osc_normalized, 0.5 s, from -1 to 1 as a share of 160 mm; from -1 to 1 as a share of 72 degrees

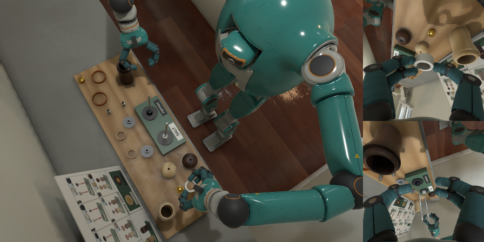R 417 -138 141, 0 49 -87, -96 24 13, 41, tips 0 -30 130, 12 29 131, -12 28 131. L 505 288 153, 9 -47 -88, 91 40 -13, 27, tips 0 25 130, 12 -22 131, -12 -18 130. Base. Camera 647 326 1010, -25 -24 -94, -84 54 9

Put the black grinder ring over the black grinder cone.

[0.130, -0.583, -0.226, -0.005, -0.001, -0.060, 0.34, 0.000, 0.000, 0.000, 0.000, 0.000, 0.000, 0.000, 0.000, 0.000, -0.120, -0.656, 0.331, -0.002, 0.002, 0.078, 0.80, 0.000, 0.000, 0.000, 0.000, 0.000, 0.000, 0.000, 0.000, 0.000, 0.000, 0.000, 0.000]
